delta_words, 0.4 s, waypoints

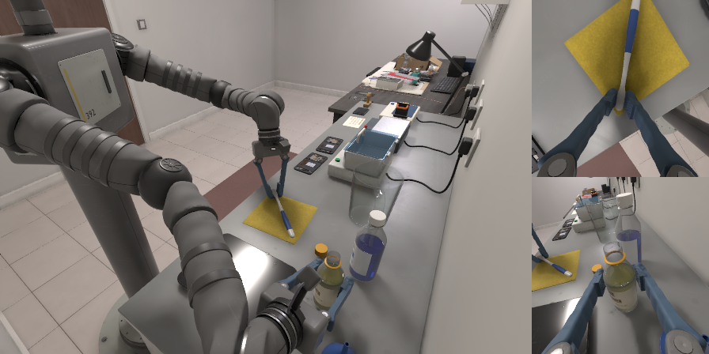R 114 448 319, 60 34 72, 77 0 -64, 48. L 17 503 656, 8 96 -28, -97 0 -25, 11. Camera 526, -1 56 83, 100 2 0

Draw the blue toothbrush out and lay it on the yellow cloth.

R right 0 close 9 L right 0 tipaway 0 close 11
